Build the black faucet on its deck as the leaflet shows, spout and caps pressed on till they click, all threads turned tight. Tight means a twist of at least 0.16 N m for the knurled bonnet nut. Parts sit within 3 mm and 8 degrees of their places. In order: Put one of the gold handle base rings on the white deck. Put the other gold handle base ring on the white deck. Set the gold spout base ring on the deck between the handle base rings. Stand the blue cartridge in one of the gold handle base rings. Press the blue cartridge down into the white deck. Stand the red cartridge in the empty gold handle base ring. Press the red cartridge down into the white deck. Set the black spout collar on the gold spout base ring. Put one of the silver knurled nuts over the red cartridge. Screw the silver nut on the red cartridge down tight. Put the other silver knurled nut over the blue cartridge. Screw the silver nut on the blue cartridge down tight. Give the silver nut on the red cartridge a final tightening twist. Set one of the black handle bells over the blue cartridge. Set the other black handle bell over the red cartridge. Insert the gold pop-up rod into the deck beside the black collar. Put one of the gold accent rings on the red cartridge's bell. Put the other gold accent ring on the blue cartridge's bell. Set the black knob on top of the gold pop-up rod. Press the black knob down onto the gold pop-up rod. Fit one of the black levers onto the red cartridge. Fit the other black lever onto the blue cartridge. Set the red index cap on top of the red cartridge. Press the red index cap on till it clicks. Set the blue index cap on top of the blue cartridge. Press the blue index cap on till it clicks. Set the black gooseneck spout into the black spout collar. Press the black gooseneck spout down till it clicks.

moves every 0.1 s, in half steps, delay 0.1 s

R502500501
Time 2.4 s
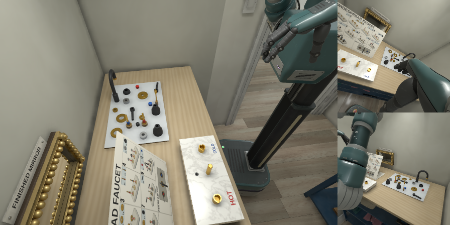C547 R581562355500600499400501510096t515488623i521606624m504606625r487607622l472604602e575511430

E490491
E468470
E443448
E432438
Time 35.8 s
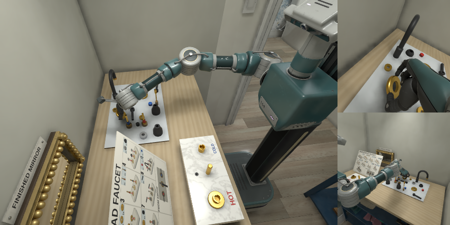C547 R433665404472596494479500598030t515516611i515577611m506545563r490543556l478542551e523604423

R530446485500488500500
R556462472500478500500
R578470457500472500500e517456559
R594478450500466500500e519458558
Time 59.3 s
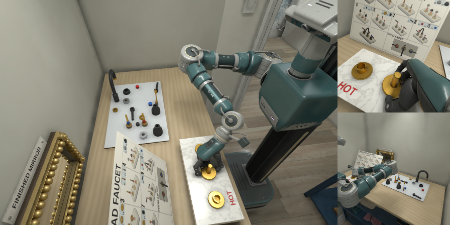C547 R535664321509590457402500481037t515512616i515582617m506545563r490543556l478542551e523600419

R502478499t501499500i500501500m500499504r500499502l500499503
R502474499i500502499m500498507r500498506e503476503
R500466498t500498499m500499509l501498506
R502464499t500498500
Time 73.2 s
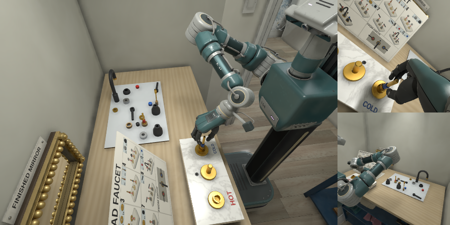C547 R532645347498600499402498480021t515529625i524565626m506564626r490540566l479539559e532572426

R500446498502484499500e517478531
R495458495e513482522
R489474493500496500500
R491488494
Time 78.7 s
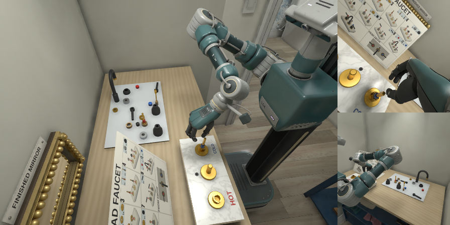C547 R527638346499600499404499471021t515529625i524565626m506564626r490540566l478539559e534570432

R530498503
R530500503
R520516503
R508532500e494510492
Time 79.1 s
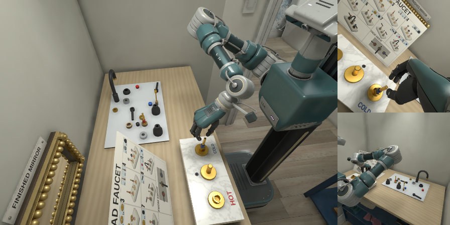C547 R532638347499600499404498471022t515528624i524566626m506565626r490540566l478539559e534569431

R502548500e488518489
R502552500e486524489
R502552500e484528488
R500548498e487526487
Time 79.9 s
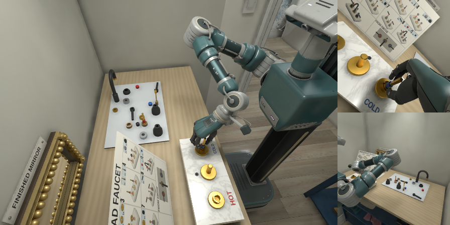C547 R532654347499600499404499472022t515528624i524566626m506565626r490540566l478539559e530577427

hold
R502500499
Rt500503500i500496500m500497500
Rt500505500i500494500m500494500
Ri500493500
Rt500505500i500493500m500494500
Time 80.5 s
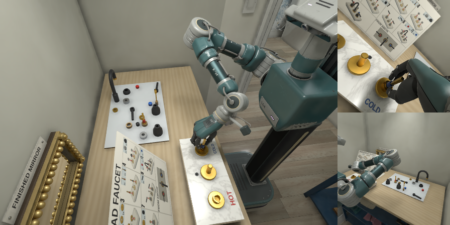C547 R532655347499600500404499472017t515531624i524562626m506562626r490540566l478539559e530577427

Rt500504500i500493500m500494500
Rt500499500i500498499m500494500
Rt500499500m500494500
Rt500505499i499494498m500499499
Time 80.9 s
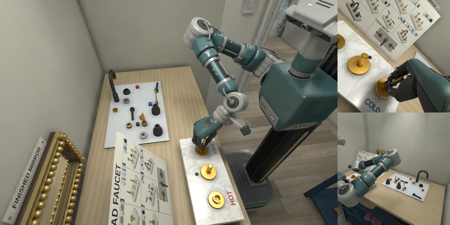C547 R532654347499600499404499472008t515533625i524558627m506555626r490540566l478539559e530577427

Rt501510498i499491498m500498498r500500498l501501498
Rt501507498i499492498m500500498r500500497
Rm500499499l501500497
Ri498493498r500500497l500500498
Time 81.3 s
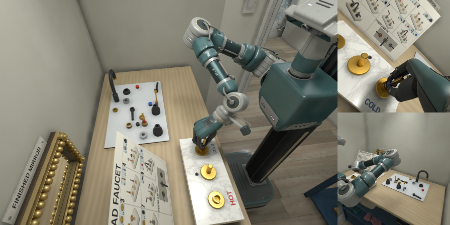C547 R532655347499600499404499472006t515534625i525557626m506553625r490540564l479540558e530577427

Rr500500497l500500498
Rl500501498
hold
R502500499498498500500m500501500r500501499
R500500500495492495500
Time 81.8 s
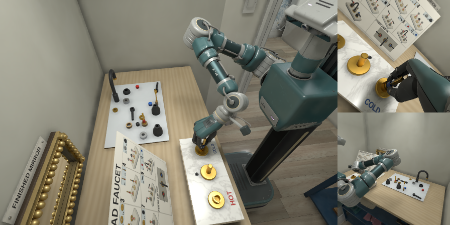C547 R532655347499600499404499472006t515534624i525557627m506553624r490540561l479540554e530577427

R500500502494488492500
R500502502496490493500
R500504502i498492498m500499500r500501499
R500508500t500507498i498492497
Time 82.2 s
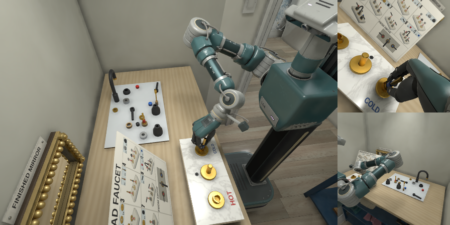C547 R532655347503600496406501466007t515534624i525557627m506554624r490541560l479540554e530579432

R502508500t500508498m500498499r500501498l500500499
R502508500t501509498i498492497
Rm500499500l500501499
Rr500500499l500501499
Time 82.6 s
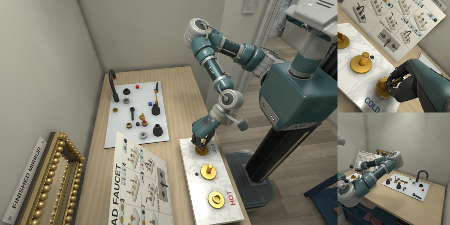C547 R532655347503600496406501465006t515534624i525556626m506552624r490542559l478540553e530580433

Rm500500501
Rt502512497i497490497m500499500
Rt503521493i496486495m500495498
Rt504531487i495481492m499490495
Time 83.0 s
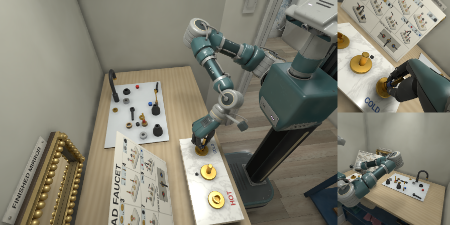C547 R532655347503600496406501465005t515534625i525556626m506552624r490542558l478541553e530580433

Rt504531486i495480491r500501499l501500499
Rt505531485i494478490
R498502500500498500500i492477489m500499499r500501498l500500499
R496502501500496500500t505528487i492477490m500495497
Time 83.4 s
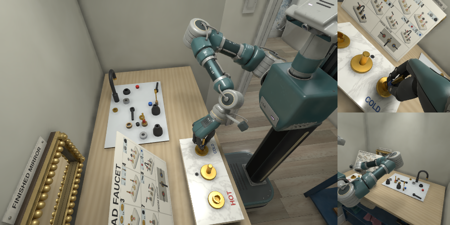C547 R532656347503600496406502465000t514538624i526556626m505545621r490543557l479541552e530580433

R496502501500494500500
R496500501
R494500501501498502500t505529487i493482492m501496498
hold
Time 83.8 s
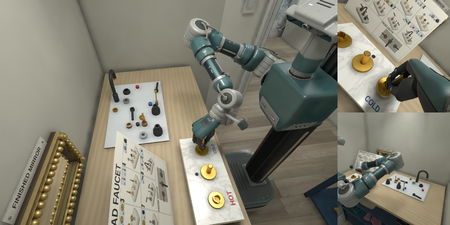C547 R532656347504600495408502462000t513538623i527554626m504544620r490543556l478541551e530580434

hold
hold
R499500498
R500502500
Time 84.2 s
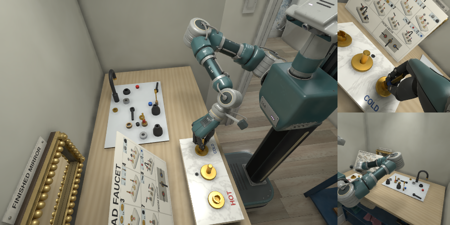C547 R532656348504600496408502461000t515538624i530554626m507545621r490543556l478541551e530580435

R500504500
R500508500
R500512498
R500514498
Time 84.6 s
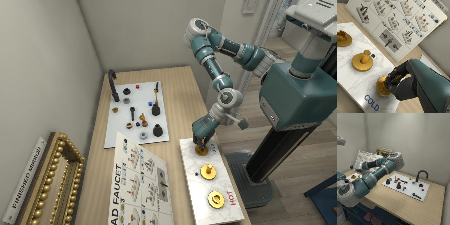C547 R532656348503600495408501462000t516539623i530554626m507545621r490543556l478541551e530580435

R498518500
R498520500
hold
hold
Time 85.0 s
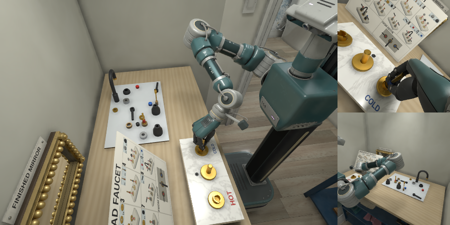C547 R532656348503600495408500462000t516539623i530554626m506545621r490543556l478541551e529581434

R500508500502500499500t502521491i491487495m499497498
R500502498t501507498i497496499m500499500
R500502498t500499500i501500500m500501500
R500498498t500498500i501500499
R502480499503504503500t500498500i500501499m501502500e506480493
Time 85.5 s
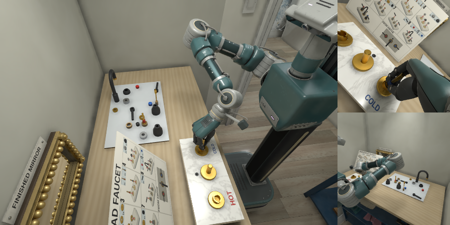C547 R532656348504600495408502461000t516538624i530555627m506545621r490543556l478541551e529581435

R502456499505508505500i500502499m501503500e512462491
R505442497505510505500t500495500i499505499m501509501r500499501l500499501e516456492
R504440499503512505500t499492500i497509499m501515503r500500503l501499504e518458494
R502442499503510505500t499494501i495507500m500513504r500499504l500499503e519462496
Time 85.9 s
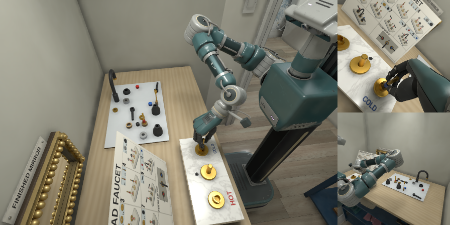C547 R532649348501600497406500465003t516535624i531558625m507549621r490543556l478541551e531575433

R499446496503510505500i496503500m499509503r500497504l501499505e517466496
R492462492t500499500i496500500r500498505l501499504e512480495
R485476486m499502501r500499505l501499504
R488490489l500500502
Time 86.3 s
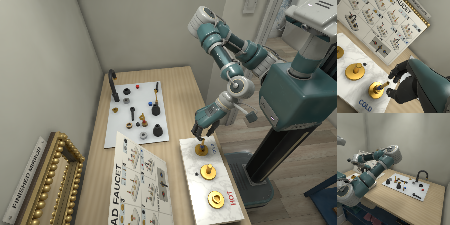C547 R532639347498600499404498472020t515529625i526565625m507563625r490540562l479539557e535568432

Rr500500502l500500502
Rl500500501
Rr500500501
R500500498
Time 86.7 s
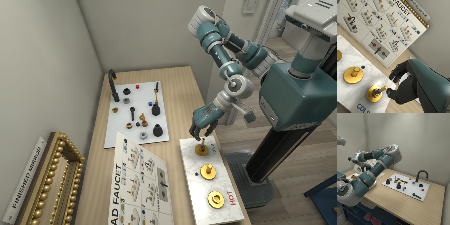C547 R530637346499600499404498471020t515529624i524565625m506564625r490540565l479539560e535568432

R492504492
R482506488
R486512489
R495514495
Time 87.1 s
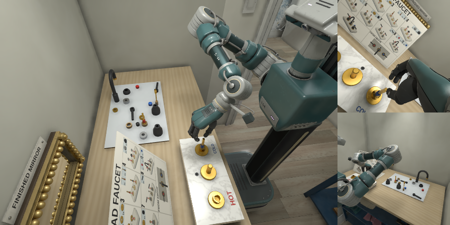C547 R528638345499600499404498471020t515529624i524565625m506564625r490540566l479539560e534569431

R506514499
R510512502
R510518502t500499501
R506522501
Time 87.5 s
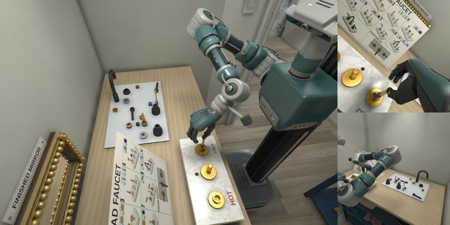C547 R528640345498600499404498471018t516531623i524565625m506564625r490540566l479539560e534570430

Rt499496502
R502520500t499495502
Rt499493502
Rt499493502
Rt499492502
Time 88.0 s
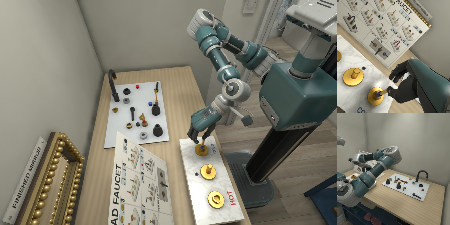C547 R528640345499600498404498471016t515533623i524565625m506564625r490540566l479539560e533571430

R503518505t499491502
R504518507
R506518510t498490502
R506518510
Rt498491502
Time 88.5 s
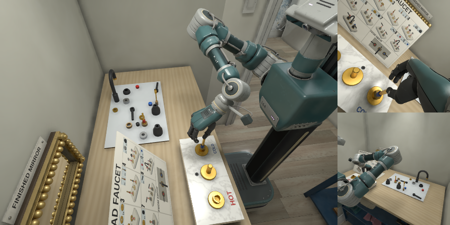C547 R528640346499600498404498471018t516531624i524565625m506564625r490540566l479539560e534571431

Rt498490502
Rt497490502
Rt497489502
R506516501
R506510501t496489502
R504502501t496488502
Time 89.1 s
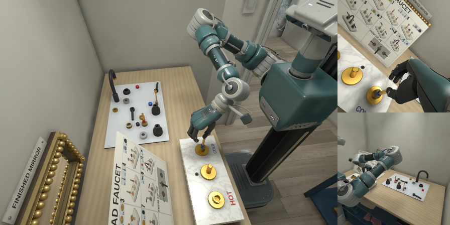C547 R528640346499600498404498472018t516531624i524565625m506564625r490540566l479539560e534571432

R504494499
R503484497t499498500
Rt502507499
R502494499t502509499
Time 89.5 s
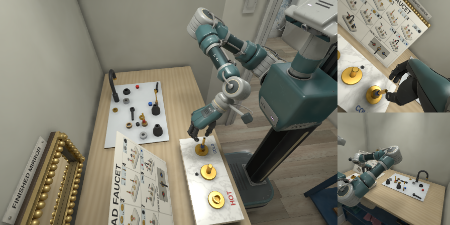C547 R528638346499600499404498471028t513521626i524565625m506564625r490540566l479539560e534570432

hold
hold
R495488503t501500499i500501500m500502500
R486478509500502500500e508490518
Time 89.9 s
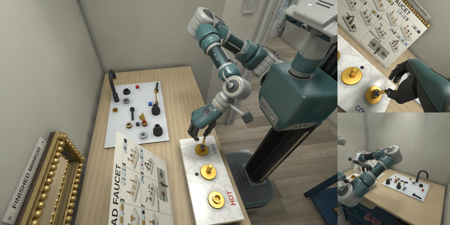C547 R528638346499600499404498471020t515529625i524565625m506564625r490540566l479539560e534570432

R463478526500506500500t500499500m500501500e510496537
R442488544500508500500e508510553
R425500556500508500500e507522565
R418506561500510500500
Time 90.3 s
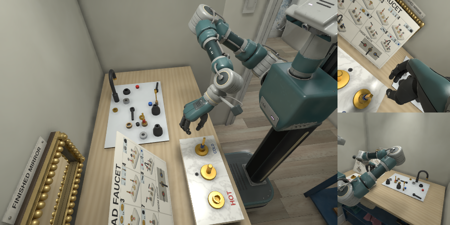C547 R519635353499600499403498475023t515528625i524566625m506565625r490540566l479539560e536569439

R415510562500510500500
R415512562502510500500
R417514563502510500500
R418516561500510502500e509526541
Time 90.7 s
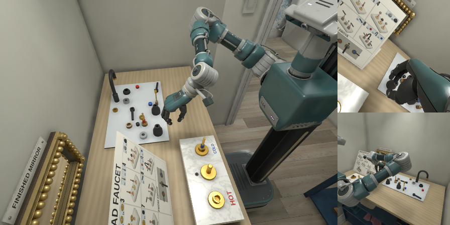C547 R501637367499600499402499482023t515528625i524566625m506565625r490540566l479539560e537575451

R416516560500510502500e508524535
R416518560500510500500e505526530
R418522561500510500500e502528525
R418522561500510502500e501526521
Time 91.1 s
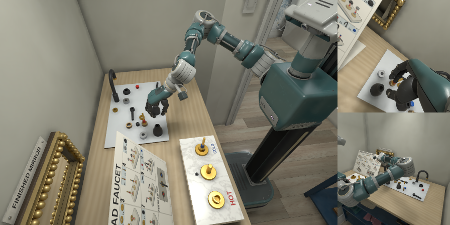C547 R484641380499600499401499489023t515528625i524566625m506565625r490540566l479539560e539580459

R423526558500510502500
R430528551500510502500
R451530536
R470526522502504500500
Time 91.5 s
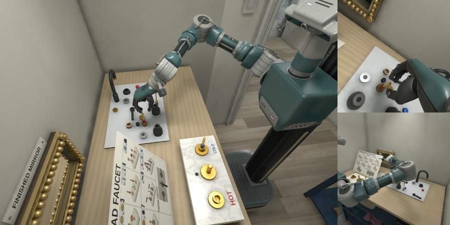C547 R468646391499600499400499496023t515528625i524566625m506565625r490540566l479539560e538586462

R488516509
hold
hold
hold
hold
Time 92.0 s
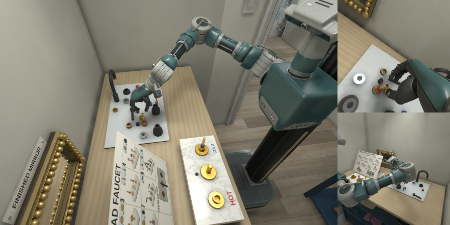C547 R465649394499600500400499497023t515528625i524566625m506565625r490540566l479539560e538588462

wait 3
R503498497500484502500
R503498497500466500500
R502498499500458500500
R500498498500458500500e510510519
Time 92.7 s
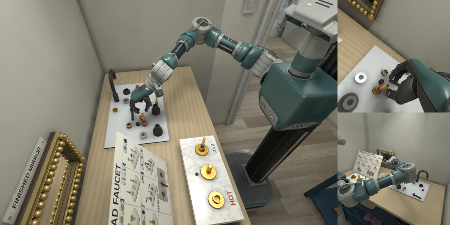C547 R465649393499600500401499486023t515528625i524566625m506565625r490540566l479539560e539589464

R500498498500456500500
R502498499500456500500
R502498499500456500500
R502500499500458500500
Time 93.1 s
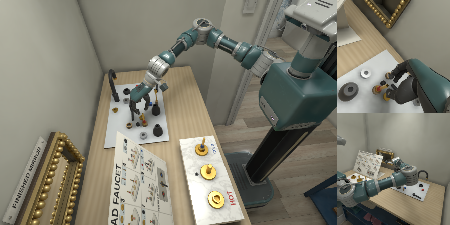C547 R465649393499600500410499457023t515528625i524566625m506565625r490540566l479539560e540591467

R502498499500458500500
R503498497500456500500
R503498497500456500500e493522496
R503500497500456500500
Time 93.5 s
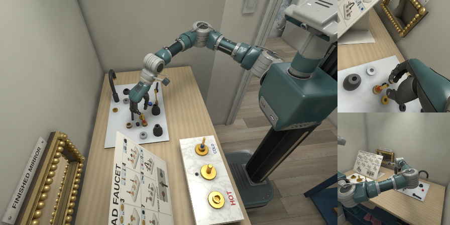C547 R465649393499600499427499432023t515528625i524566625m506565625r490540566l479539560e540596469

R502500499502456500500
R502500499502456500500
R502498499500456500500
R502498499500460502500e486516482
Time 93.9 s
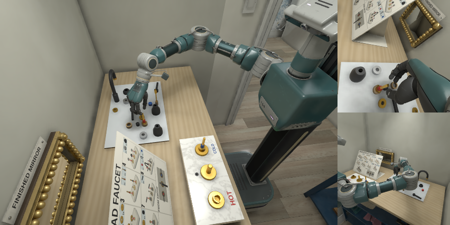C547 R465649393499600500451499413023t515528625i524566625m506565625r490540566l479539560e538600467

R502498499500474502500
hold
hold
R502500499
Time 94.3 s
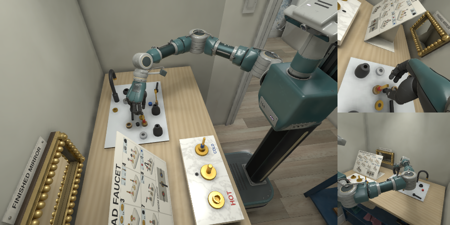C547 R465649393498600499468499405023t515528625i524566625m506565625r490540566l479539560e536602465

hold
hold
R500514498500500498500
R500528498
R499540496
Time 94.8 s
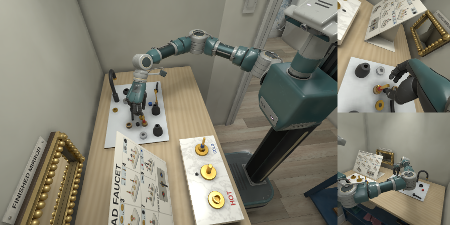C547 R465651393499600499468499405023t515528625i524566625m506565625r490540566l479539560e536603465

R499540498
R500542498
R502542499
R502540499e499516498
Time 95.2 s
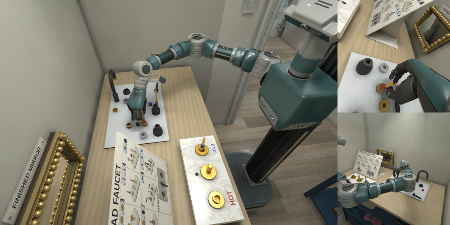C547 R464660393499600499468499405023t515528625i524566625m506565625r490540566l479539560e536607464

R503536497e497514497
R503528497e497512497
R504522499e499512498
R502510499
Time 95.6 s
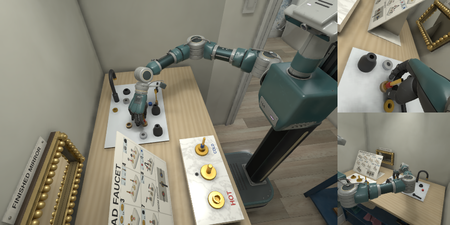C547 R464667393499600500468499405023t515528625i524566625m506565625r490540566l479539560e535610464

hold
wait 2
Rt500506500i500496500m500495500
hold
Rt500506500i500496500m500495500
